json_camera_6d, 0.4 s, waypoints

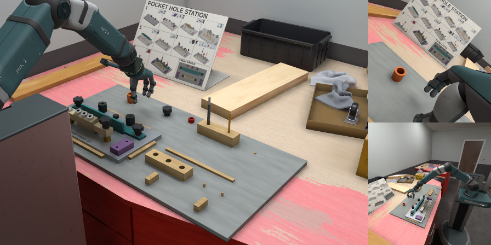R -148 -90 1536, -9 82 56, 56 -42 71, 46, tips 15 16 124, 24 77 126, 6 77 125. Base. Camera 779, 1 -87 -50
{"arm": {"position": [-0.148, -0.090, 1.536], "rotation": [-0.820, -0.384, 0.424, 0.564, -0.423, 0.709], "gripper": 0.046, "thumb": [0.015, 0.016, 0.124], "index": [0.024, 0.077, 0.126], "middle": [0.006, 0.077, 0.125]}, "base": [0.000, 0.000, 0.000]}

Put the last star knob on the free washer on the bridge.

{"arm": {"position": [-0.058, -0.073, 1.541], "rotation": [-0.844, -0.280, 0.458, 0.537, -0.418, 0.733], "gripper": 0.046, "thumb": [0.015, 0.016, 0.124], "index": [0.024, 0.077, 0.126], "middle": [0.006, 0.077, 0.125]}, "base": [0.000, 0.000, 0.000]}
